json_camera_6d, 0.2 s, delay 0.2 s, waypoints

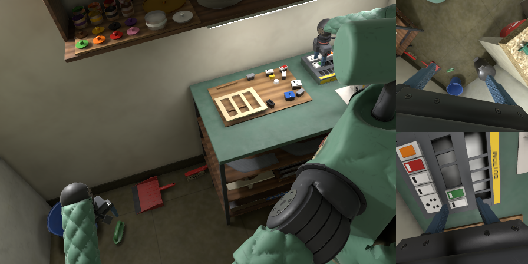R 684 -404 1759, 13 64 76, 25 72 -64, 62. L -330 326 1072, 13 64 76, -64 63 -43, 110. Base. Camera 2076, -12 -64 -76
{"right": {"position": [0.684, -0.404, 1.759], "rotation": [0.959, -0.274, 0.071, 0.254, 0.722, -0.644], "gripper": 0.062}, "left": {"position": [-0.330, 0.326, 1.072], "rotation": [0.755, 0.434, -0.492, -0.644, 0.634, -0.429], "gripper": 0.110}, "base": [0.000, 0.000, 0.000]}

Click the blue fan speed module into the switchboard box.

{"right": {"position": [0.604, -0.345, 1.703], "rotation": [0.959, -0.274, 0.072, 0.254, 0.719, -0.647], "gripper": 0.062}, "left": {"position": [-0.330, 0.327, 1.071], "rotation": [0.755, 0.435, -0.491, -0.643, 0.635, -0.428], "gripper": 0.110}, "base": [0.000, 0.000, 0.000]}
